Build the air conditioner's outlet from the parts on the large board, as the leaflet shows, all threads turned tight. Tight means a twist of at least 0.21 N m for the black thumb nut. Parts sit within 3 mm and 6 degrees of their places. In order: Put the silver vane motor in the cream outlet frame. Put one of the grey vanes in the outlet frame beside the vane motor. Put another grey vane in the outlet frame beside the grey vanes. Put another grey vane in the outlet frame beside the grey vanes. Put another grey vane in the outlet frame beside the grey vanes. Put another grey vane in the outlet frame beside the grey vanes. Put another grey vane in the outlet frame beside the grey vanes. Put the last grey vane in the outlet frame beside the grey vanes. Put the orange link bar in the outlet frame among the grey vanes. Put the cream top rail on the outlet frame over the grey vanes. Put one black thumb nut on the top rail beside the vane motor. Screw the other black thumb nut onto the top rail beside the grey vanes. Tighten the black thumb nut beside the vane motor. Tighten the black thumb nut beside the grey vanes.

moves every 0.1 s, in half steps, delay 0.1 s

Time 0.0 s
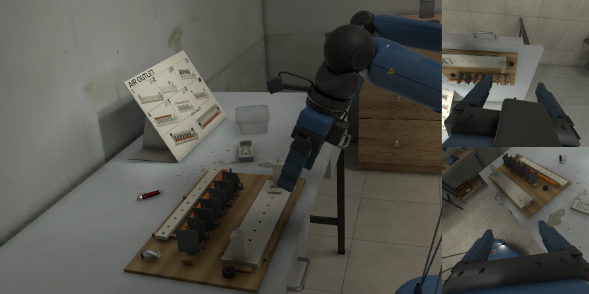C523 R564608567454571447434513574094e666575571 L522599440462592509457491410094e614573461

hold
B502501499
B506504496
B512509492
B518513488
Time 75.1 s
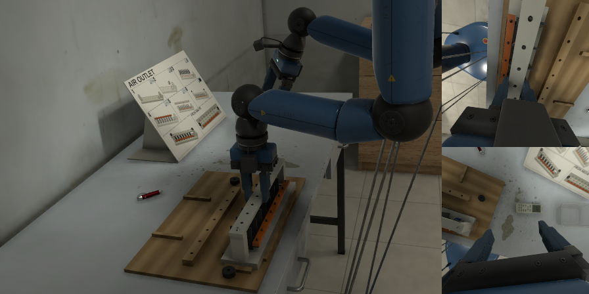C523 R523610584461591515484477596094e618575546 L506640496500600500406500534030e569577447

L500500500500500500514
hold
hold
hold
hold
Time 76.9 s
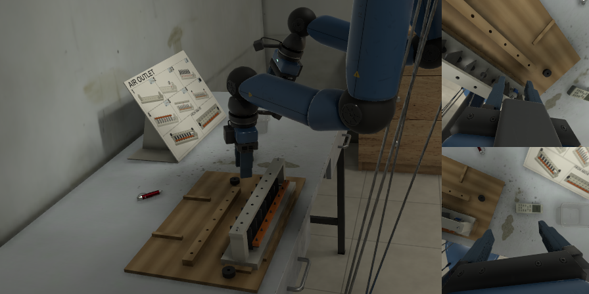C523 R523610584461591515484477596094e618575546 L499636527492599512490488599044e556577460

L483504574500578518500
L483504574499580521500
L483508572498576519500
L484516568498570519500
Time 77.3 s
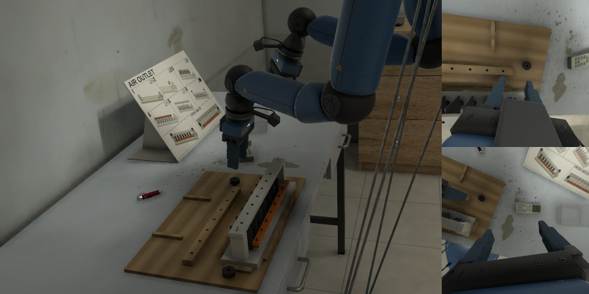C523 R523610584461591515484477596094e618575546 L496637541488598517543490590044e551575469

L490530552498556517500
L493548529499534511500
L497554511501514504500
L499548504
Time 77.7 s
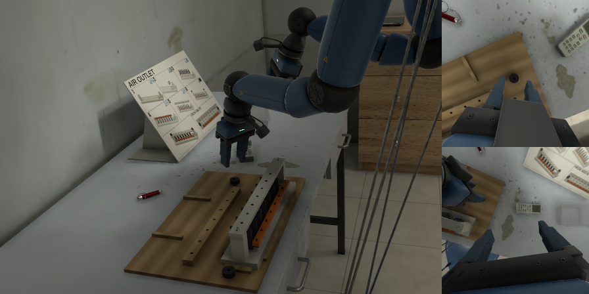C523 R523610584461591515484477596094e618575546 L493642555484596522580499560044e546572478

L502534500500500500500
L502514500
hold
hold
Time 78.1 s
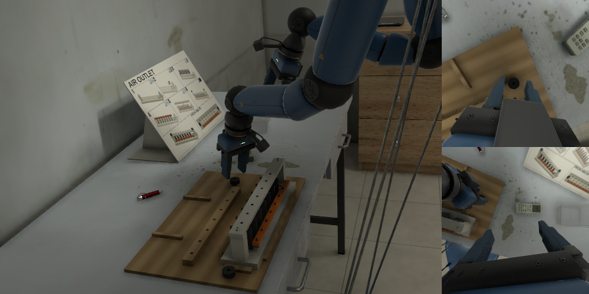C523 R523610584461591515484477596094e618575546 L492652556484596522582500557044e545571480

L500510498
L497522497
L498524499
L500522500
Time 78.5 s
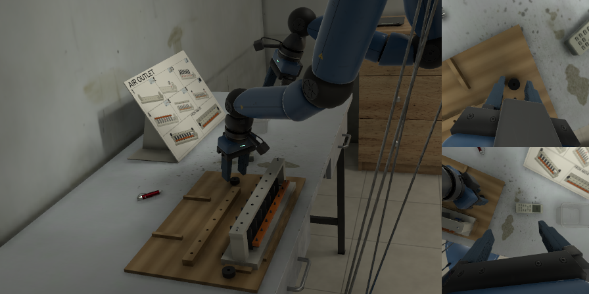C523 R523610584461591515484477596094e618575546 L492653555484596522582500557044e544570480

L500512500
hold
hold
L502500500500500500460
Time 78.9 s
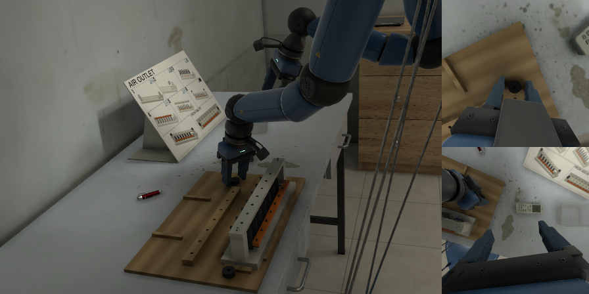C523 R523610584461591515484477596094e618575546 L492657555484596522582500557044e543570481

L500500500500500500460
L500500500500500500460
hold
L500498500500500500468
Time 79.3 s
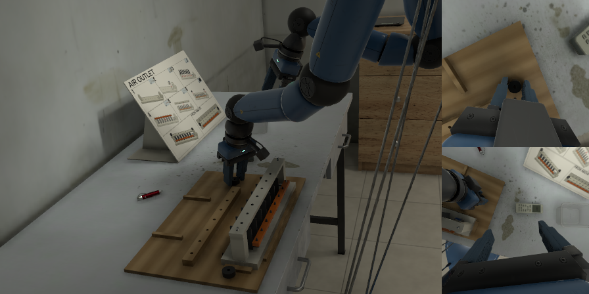C523 R523610584461591515484477596094e618575546 L492657555484596522582500557027e543570482

hold
hold
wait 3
L500482500
L502460500
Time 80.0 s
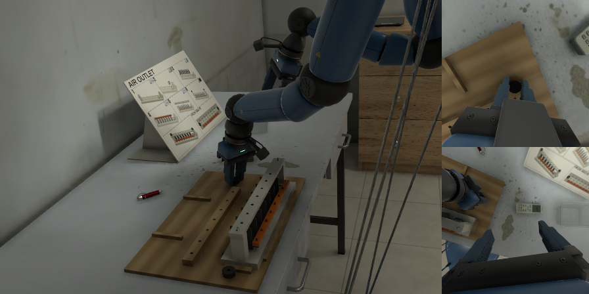C523 R523610584461591515484477596094e618575546 L492657555484596522582500557027e543570481

L509442496500502500500
L522432490500504500500
L547440480500508500500
L571456470500512500500
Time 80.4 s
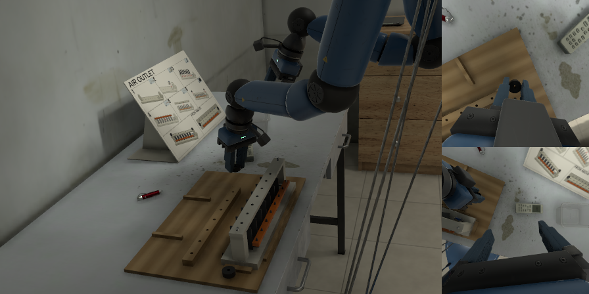C523 R523610584461591515484477596094e618575546 L493647555484596523583500556027e547572476

L586462464500514500500
L588464464500516500500
L581468468500514498500
L568476473500512498500
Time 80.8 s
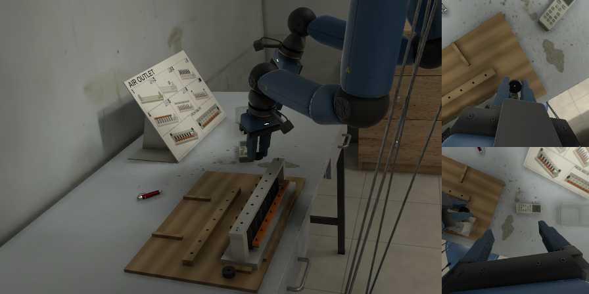C523 R523610584461591515484477596094e618575546 L512636547486596525588501547027e558576463

L545492481500508498500
L522506490500504500500
L508506498500502500500
hold
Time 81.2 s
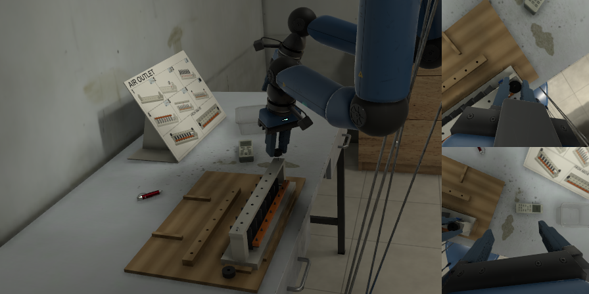C523 R523610584461591515484477596094e618575546 L522633543488596525591500541027e562577455

hold
hold
L502504500
L502508500
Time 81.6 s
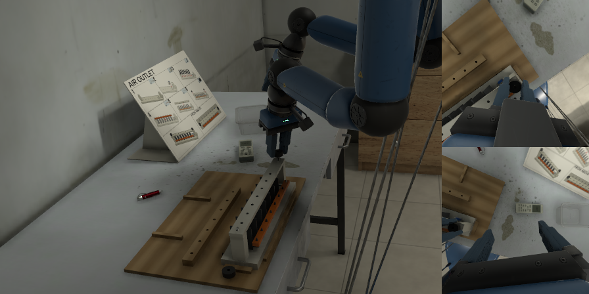C523 R523610584461591515484477596094e618575546 L522634543489596525591500541027e562577455

L502508500
L500508500
hold
hold
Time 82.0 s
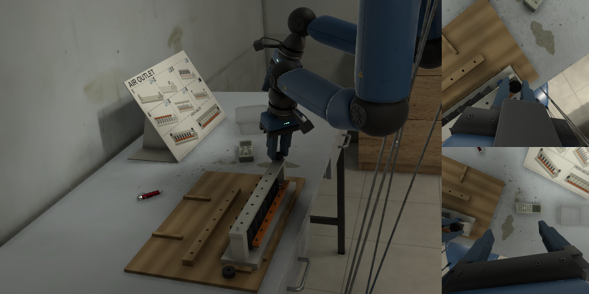C523 R523610584461591515484477596094e618575546 L522635543489596525591500541027e562577455

L500502500500500500510
hold
hold
hold
R500500498502496500460 L500496500
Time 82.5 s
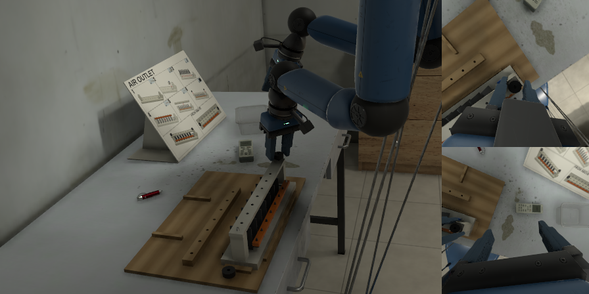C523 R523610584461591515484477596094e618575546 L522636543489596525591500541037e562577455

R498504492513470493460 L499480496500498498500
R496510484521440486460 L497466488500492498500
R495512479529420483500 L488472468501476494500
R494514475533406482500 L478484444499460488500
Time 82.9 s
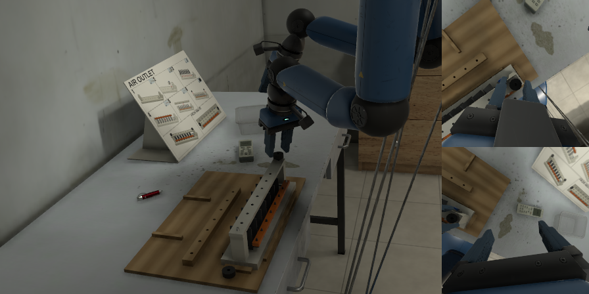C523 R523611582462591514460470587093e618575547 L522632542489596525590499543037e562577455

R493514473533400482462 L469496423500444484500
R493514473531400482500 L463504408500432482507
R495514472529400483500 L462506404498428482500
R496514474529398483500 L462506404498426484500
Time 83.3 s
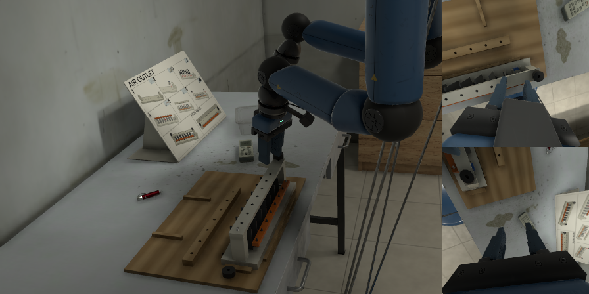C523 R521614576466594510411465528040e616576549 L516630526491597521565490576037e566577448

R496514474529398485500 L462506402496426484500
R498514474528398487500 L462506402496426484500
R498514474526398487500 L462506404495426487500
R498514474524396488500 L462506402495426489500
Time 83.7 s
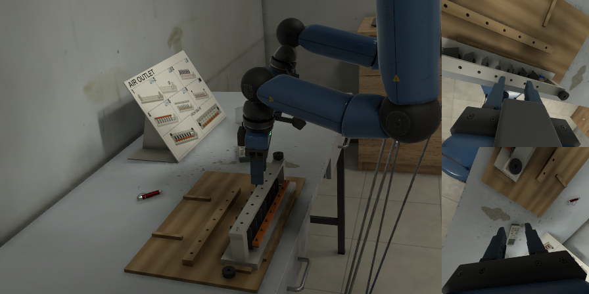C523 R520618570471595507417478449040e614576550 L507631504494599515512486598044e572577445

R498512474524396488500 L460506403495426489500
R500512473524396488500 L462506402493426489500
R500512473522396488500 L460506403492426492500
R498512474520396489500 L460506403492426492500
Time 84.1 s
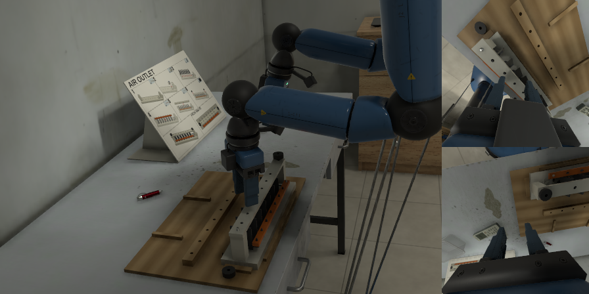C523 R520621564476597504479498402040e612576551 L499633483497600509456491589044e575576447

R500512473518396489500 L460504403492426494500
R502512475517394492500 L462506406491430496500
R502510475517394492500 L469520425493444496500
R503510472517394492500 L479534448493460498500
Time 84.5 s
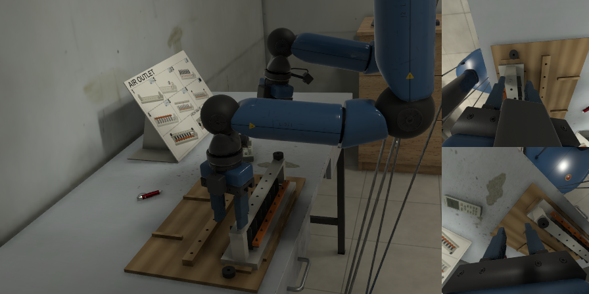C523 R520623558482598501556511418040e609577552 L491634461499600503415498552044e571577451

R504510474513394493500 L487554472496478499500
R504510474512394491500 L496572491
R504510474512394491500 L498564499
R504508474509394494500 L498544500
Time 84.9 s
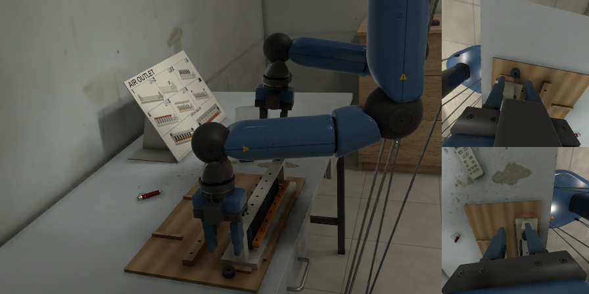C523 R521626553489599500598511486040e607577553 L488646454501600500406501534044e566577452

R506510476507394494500 L500522502
R506510476506392492500
R506508476506392492500 L502500500
R506506476504396493500
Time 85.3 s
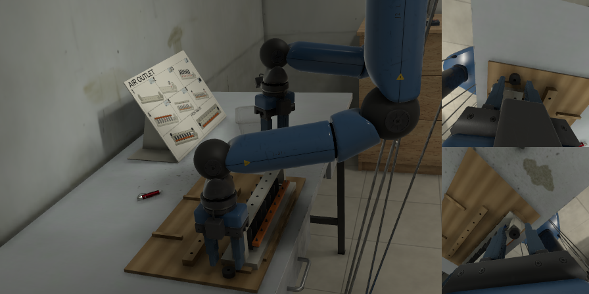C523 R522628547495600499577504563040e604577553 L488652454501600500406500535044e565577452

R505506478502408493500
R504506483501426496500
R501504489500458498500
R501500498500486498500
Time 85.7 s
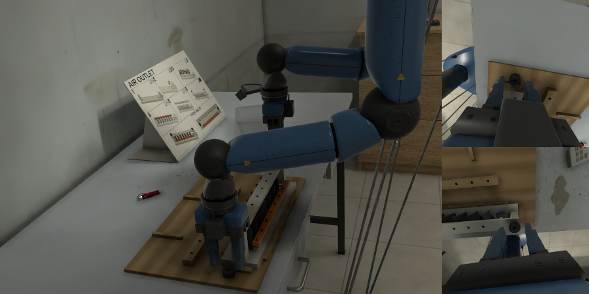C523 R523630542500600500518500598040e602577553 L488652454500600500406500535044e566577452

hold
R500500500
L500500500
L500510500
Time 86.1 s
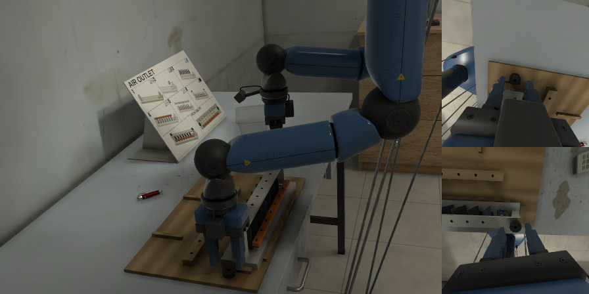C523 R523630542501600500512500599040e601577553 L488652454500600500406500535044e566577452

L501520498
L501524498
L500522500
L500514500
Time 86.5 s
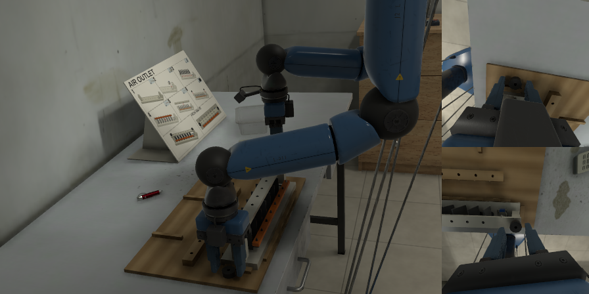C523 R523630542501600500512500599040e601577553 L488657454501600500406500535044e565577452

hold
hold
L500498500500500502460
L500498500500500500460
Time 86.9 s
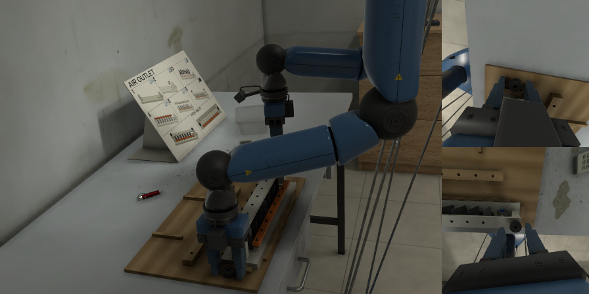C523 R523630542501600500512500599040e601577553 L488658454500600500406500535044e564577452

L500500500500500500460
hold
L500500500500500500462
hold
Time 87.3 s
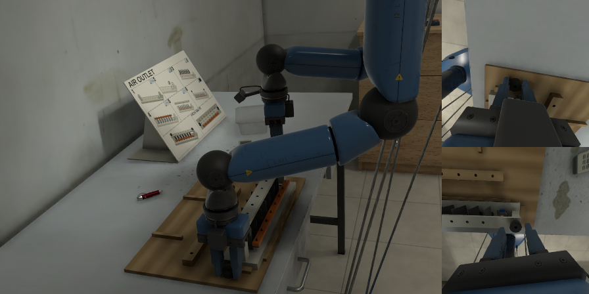C523 R523630542501600500512500599040e601577553 L488658454500600500406500535027e565577452

hold
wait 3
R500512500 L500482500
R500522502 L500460500
R502526501 L500436500
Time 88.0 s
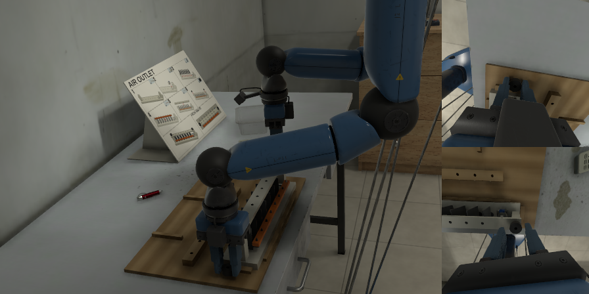C523 R523632542501600500512500599040e601577553 L488655454500600500406500535027e565577452

R502524500 L502420501500498500500
R500514500 L502424501500492500500
L503438503500484498500
L506458509500460498500
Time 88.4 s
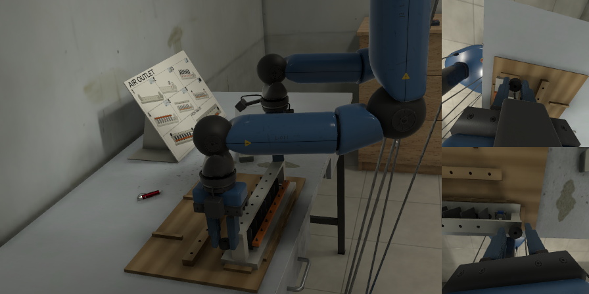C523 R523636542501600500512500599040e602577553 L488639454499600500405499530027e568577452

L508476515500436500500
L511488518500422500500
L513492519500414500500
L515494519500408500500
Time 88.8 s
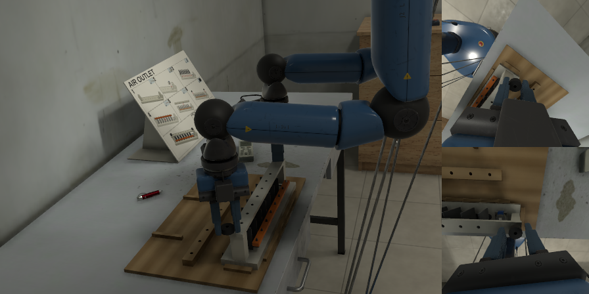C523 R523636542501600500512500599040e602577553 L490634457500600500401500489027e569577451

L513494519500408500500
L513494519502410500500
L513496518502414500500
L509504512500436500500
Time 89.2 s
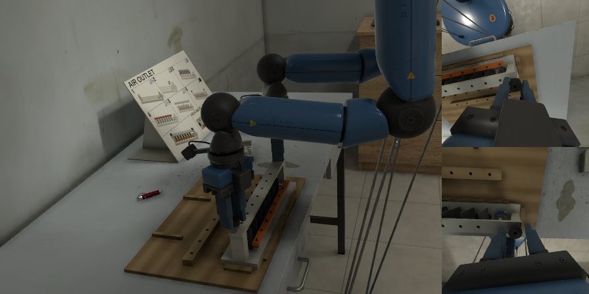C523 R523636542501600500512500599040e602577553 L493633461500600500431500428027e572577451

R500500500500500502460 L504510507500464500500
L503508503500484500500
hold
L500500500
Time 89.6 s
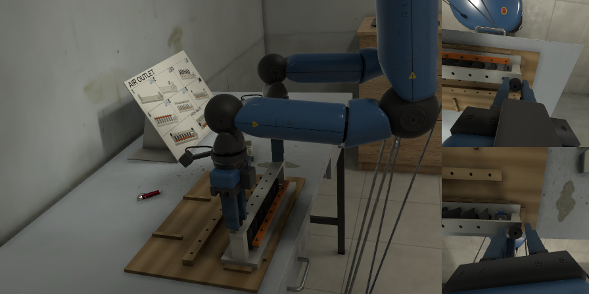C523 R523636542500600500512500599040e602577553 L494634463500600500459500409027e573577450

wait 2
L500500500
hold
L500500500500498500500
hold
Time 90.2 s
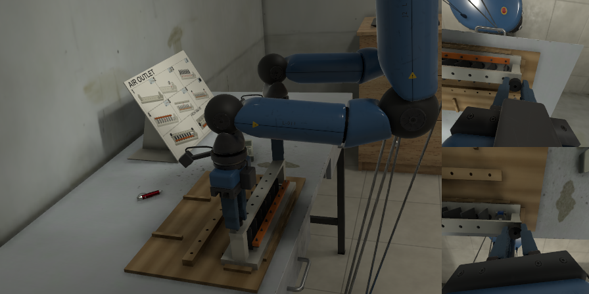C523 R523636542500600500512500599025e602577553 L494634463500600500458500409027e573577450

hold
L501500498
hold
L502504500
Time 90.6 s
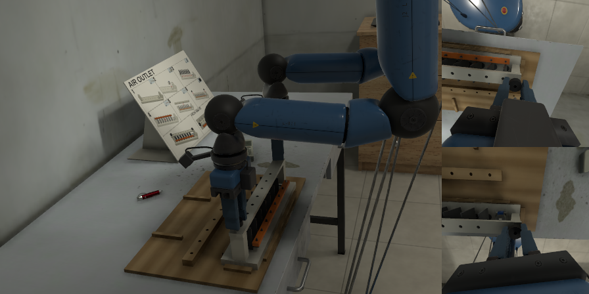C523 R523636542500600500512500599025e602577553 L494634463500600500459500409027e573577450

L502508500
L500508500
L500506500
hold
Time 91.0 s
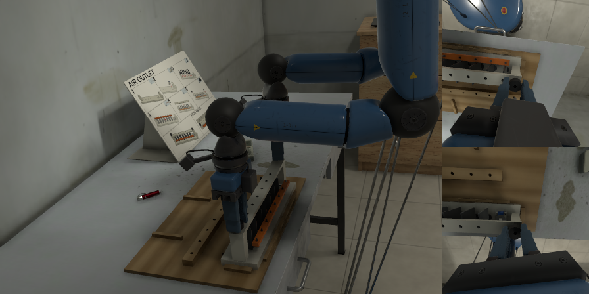C523 R523636542500600500512500599025e602577553 L494636463500600500459500409027e573577450

hold
R502502500500548498500 L500504500500548500500
R502502500500598500500 L500504498500598500500
R502502500500614500500 L500504500500616500500
R500502500500616500500 L500504500500616500500
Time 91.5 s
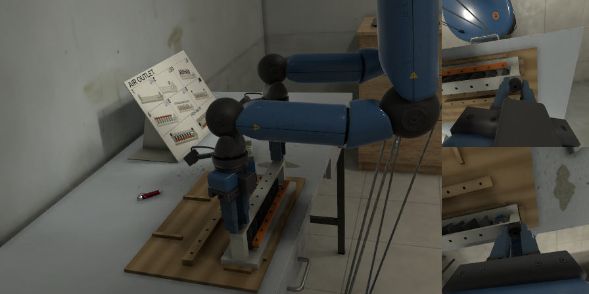C523 R523636542500600500537500593025e602577553 L494636463500600500438500422027e573577450

R500502500500616500500 L500504500500616500500
R500502500498616500500 L500504500500618500500
R500502500500616500500 L500504500500618500500
R502502500500616500500 L500504500500616500500
